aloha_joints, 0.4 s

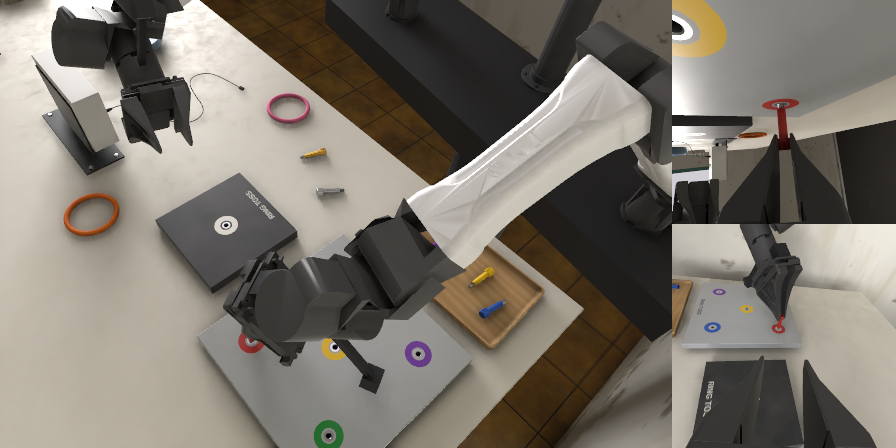R joints 7 66 41 46 24 113, 613 -62 967, 8 93 -36, 99 -5 10, 36. L joints 5 47 79 10 55 -31, 626 167 853, 51 -63 -59, 78 63 1, 11. Camera 687 411 1406, -34 -48 -81, -85 53 4
[0.094, 0.822, 1.385, 0.169, 0.957, -0.549, 0.14, 0.118, 1.150, 0.716, 0.803, 0.420, 1.979, 0.48]

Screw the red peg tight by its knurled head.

[0.066, 0.898, 1.231, 0.389, 0.830, -0.729, 0.47, 0.118, 1.150, 0.716, 0.803, 0.420, 1.979, 0.48]
